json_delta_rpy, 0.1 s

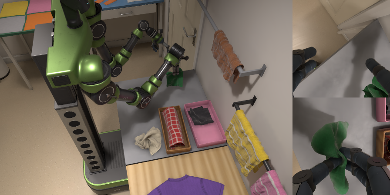R 547 136 194, 4 -11 -99, -9 -99 10, 0, tips 0 -7 145, 12 5 147, -12 6 147. L 513 360 202, 31 0 -95, 71 -66 23, 80, tips 0 49 145, 12 -48 147, -12 -49 147. Base. Camera 183 -943 1397, 9 60 -79, 98 -19 -3

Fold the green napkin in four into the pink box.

{"right": {"position": {"x": 2.1, "y": -2.2, "z": 1.3}, "rotation": {"roll": -0.6, "pitch": -0.5, "yaw": 0.2}}}
